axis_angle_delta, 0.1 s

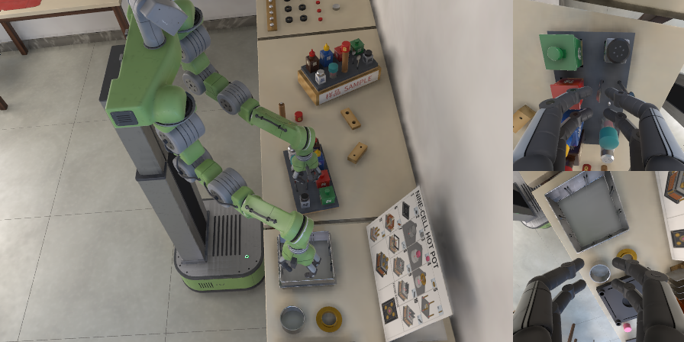R 411 -529 229, 0 0 -100, 92 -39 0, 40, tips 19 -28 146, 18 28 147, -18 28 146, -18 -28 146. L 457 -111 98, 4 5 -100, -99 -14 -4, 17, tips 18 17 147, 18 -17 147, -18 -16 147, -18 16 147. Base. Camera 424 -1126 1612, -9 57 -82, 99 -1 -11

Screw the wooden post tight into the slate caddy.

right position: 0.0 0.0 0.0; gripper: 4.0; thumb: 0.0 0.0 0.0; index: 0.0 0.0 0.0; middle: 0.0 0.0 0.0; ring: 0.0 0.0 0.0
left position: -0.2 0.0 0.5; gripper: 1.7; thumb: 0.0 0.0 0.0; index: 0.0 0.0 0.0; middle: 0.0 -0.1 0.0; ring: 0.0 0.1 0.0
base: 0.0 0.0 0.0
